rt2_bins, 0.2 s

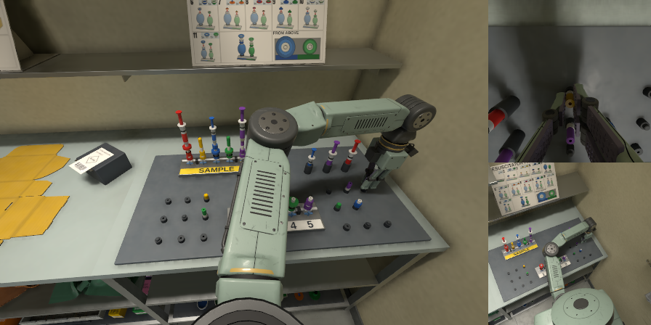R 692 -379 51, 0 0 -100, -99 -11 0, 10. Base. Camera 239 3 534, 74 3 -67, 4 -100 0

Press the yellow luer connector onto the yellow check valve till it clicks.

0 128 128 128 128 128 128 255 128 128 128
